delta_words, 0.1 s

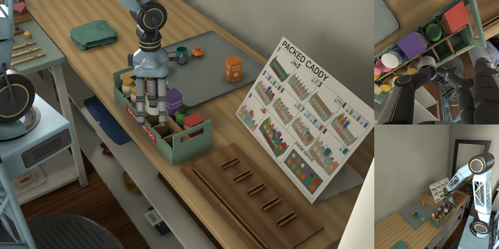R -101 832 1044, 1 100 -7, 1 -7 -100, 0, tips 0 -12 175, 30 102 174, 0 8 177, -30 94 176. Base. Camera 1778, 0 67 75, 100 0 0

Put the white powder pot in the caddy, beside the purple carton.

R down 4 tipaway 0t500522488i500506496m500466479 B500500500
